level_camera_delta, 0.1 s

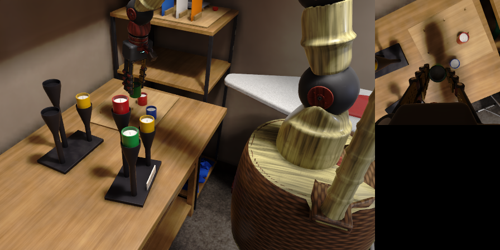R -163 538 1006, -12 98 13, 71 -1 70, 42. Base. Camera 728, 3 57 82, 100 -5 0

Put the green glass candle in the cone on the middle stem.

R465471445499493500491 B500500500
